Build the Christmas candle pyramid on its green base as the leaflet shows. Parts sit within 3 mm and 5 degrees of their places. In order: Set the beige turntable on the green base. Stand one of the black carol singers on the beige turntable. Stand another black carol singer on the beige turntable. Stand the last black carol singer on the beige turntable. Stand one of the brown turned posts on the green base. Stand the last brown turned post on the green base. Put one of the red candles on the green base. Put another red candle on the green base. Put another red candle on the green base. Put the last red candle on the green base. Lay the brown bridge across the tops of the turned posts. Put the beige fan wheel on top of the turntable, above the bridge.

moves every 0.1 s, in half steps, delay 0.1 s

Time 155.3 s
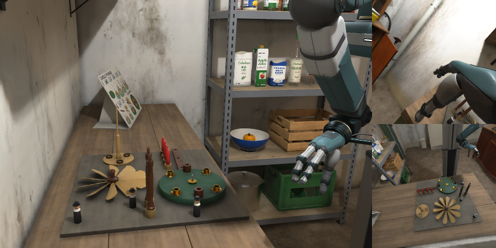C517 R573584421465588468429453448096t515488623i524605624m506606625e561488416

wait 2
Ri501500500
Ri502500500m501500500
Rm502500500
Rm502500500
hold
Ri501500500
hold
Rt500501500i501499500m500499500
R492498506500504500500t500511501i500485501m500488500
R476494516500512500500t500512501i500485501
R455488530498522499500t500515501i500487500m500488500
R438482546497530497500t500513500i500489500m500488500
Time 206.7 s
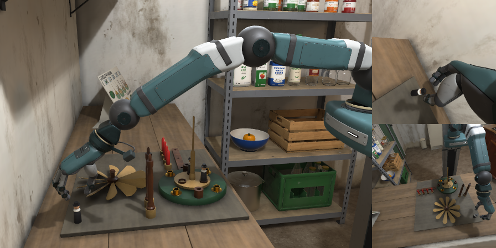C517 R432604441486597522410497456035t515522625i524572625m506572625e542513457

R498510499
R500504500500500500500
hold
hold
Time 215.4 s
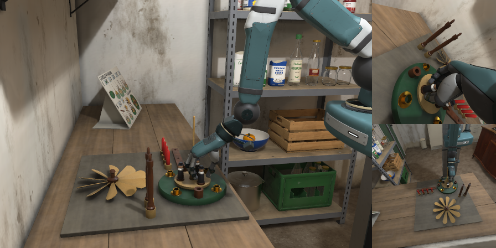C517 R515608483495598521401498487026t515527625i524567626m506567625e561470477

R500440500
R492434493498500501500t500498500
R475434480495500503500m500501500
R456434466493500504500m500501500
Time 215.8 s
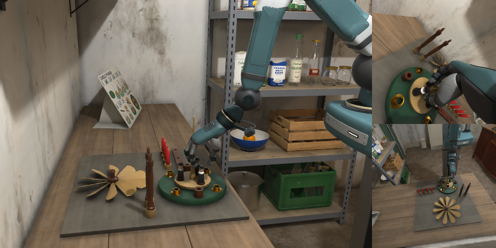C517 R514597482495598520401497487031t515524625i524570626m507570625e570461476

R441436453490500505500
R433440444488502505500
R429444439487500502500
R427448436487500500500
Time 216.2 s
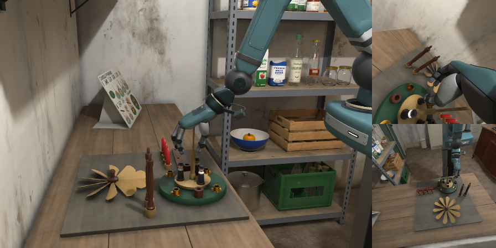C517 R503584474492599514401493488032t515524624i524570626m507571625e577456471

R426452434488500498500
R428464432489500497500
R428476432490500493500
R440492444490502491500
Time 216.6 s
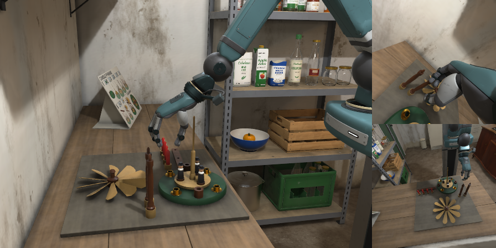C517 R488574460493600505401494488032t515524624i524570626m507571625e576456467

R456508460492502491500
R475520474495502494500
R489520486
R497514495498502499500
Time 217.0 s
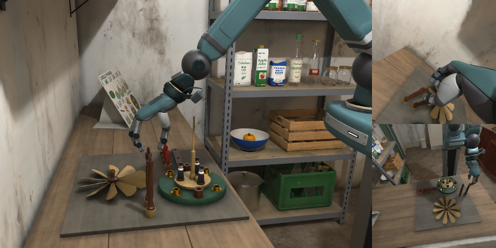C517 R479575451499600501401500490032t515524624i524570626m507571625e570461464

hold
R500500500500500500500
hold
hold
R500514500t500501500i500499500m500499500
